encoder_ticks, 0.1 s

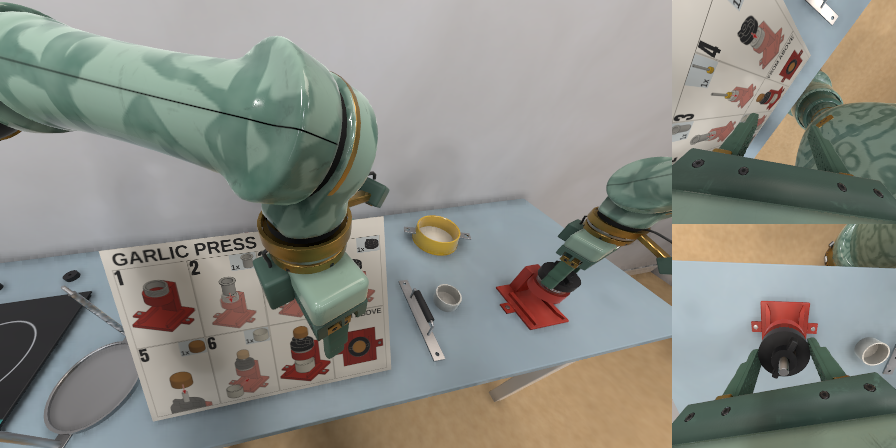R joints -32 146 -3 94 159 -50 164, 486 -437 116, 0 -1 -100, -49 87 -1, 64. L joints 125 20 -89 127 147 -101 82, 301 37 250, 0 0 -100, -82 -58 0, 70. Torso joints 287. Base. Head 4 41. Camera 170 6 510, 75 5 -66, 6 -100 0
1681,3709,2010,3120,3855,1480,3909,64,3471,2276,1036,3487,3716,901,2976,70,287,0,0,2048,2090,2520

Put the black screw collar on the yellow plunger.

1677,3709,2014,3117,3854,1478,3906,80,3470,2276,1036,3487,3716,901,2976,70,287,0,0,2048,2089,2520
